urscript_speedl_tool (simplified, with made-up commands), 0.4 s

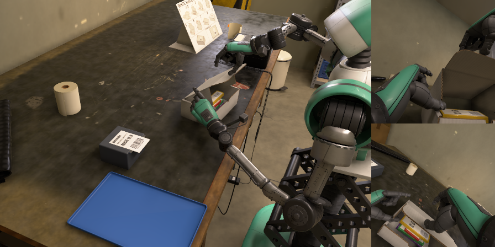R 176 518 1090, -33 93 13, -86 -36 36, 29, tips 16 17 124, 15 78 126, 6 43 74, -10 40 66, -22 39 59. L 101 629 1039, -8 19 98, 67 73 -9, 55, tips 19 -1 126, 15 -98 126, 6 -44 74, -10 -40 66, -22 -39 60. Base. Camera 748, 3 59 81, 100 -5 0

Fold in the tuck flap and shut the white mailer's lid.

right: speedl(in_tool([-0.003, -0.048, 0.113, -0.10, 0.00, 0.03]), a=5)
right: rq_move(169)
right: set_thumb([-0.002, -0.003, -0.001])
right: set_index([0.000, 0.000, 0.000])
right: set_middle([0.000, 0.000, 0.000])
right: set_ring([0.000, 0.000, 0.000])
right: set_little([0.000, 0.000, 0.000])
left: speedl(in_tool([0.000, 0.000, 0.000, 0.00, 0.00, 0.00]), a=5)
left: rq_move(66)
left: set_thumb([-0.006, 0.007, -0.003])
left: set_index([0.000, 0.000, 0.000])
left: set_middle([0.000, 0.000, 0.000])
left: set_ring([0.000, 0.000, 0.000])
left: set_little([0.000, 0.000, 0.000])
set_base([0.000, 0.000, 0.000])
